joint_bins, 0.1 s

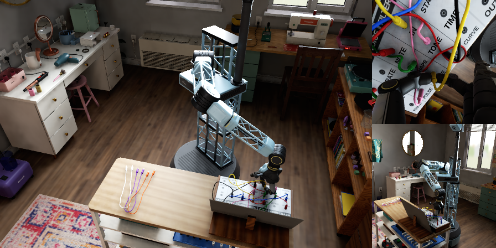R joints -47 82 58 83 105 -63 55, 191 731 62, 3 -6 -100, -37 -93 5, 5, tips 0 -16 157, 30 103 174, 0 13 159, -30 103 174. Torso joints 614. Base. Camera 1189 1318 1410, -46 -62 -63, -80 60 0

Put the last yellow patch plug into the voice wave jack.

128 128 128 128 128 128 128 0 128 119 132 128 133 124 128 142 136 128 133 124 128 128 128 128
